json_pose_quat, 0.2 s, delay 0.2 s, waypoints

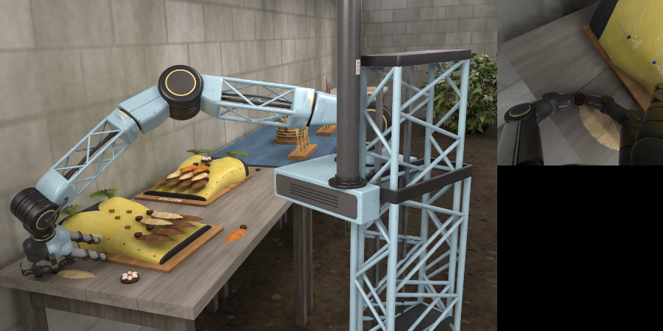R 526 732 812, 54 -22 -81, -16 -97 16, 16, tips 0 -22 159, 30 125 157, 0 17 161, -30 125 157. Base. Camera -791 1042 1399, 77 -58 -25, -61 -79 -4
{"arm": {"position": [0.526, 0.732, 0.812], "rotation": [0.101, 0.950, -0.051, 0.292], "gripper": 0.016, "thumb": [0.000, -0.022, 0.159], "index": [0.030, 0.125, 0.157], "middle": [0.000, 0.017, 0.161], "ring": [-0.030, 0.125, 0.157]}, "base": [0.000, 0.000, 0.000]}

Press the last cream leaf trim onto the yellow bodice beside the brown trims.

{"arm": {"gripper": 0.002, "thumb": [0.000, -0.011, 0.151], "index": [0.030, 0.118, 0.163], "middle": [0.000, -0.003, 0.148], "ring": [-0.030, 0.118, 0.162]}}
